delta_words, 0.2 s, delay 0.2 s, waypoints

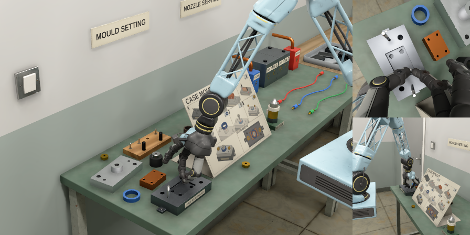R 51 961 1476, -30 95 -5, -40 -8 92, 1, tips 0 -14 176, 30 95 176, 0 11 178, -30 95 176. Base. Camera 1023, 1 45 89, 100 -2 0

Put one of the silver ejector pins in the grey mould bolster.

R down 1 away 1 close 1t500500499i500500500m500500500r500500500 B499500500
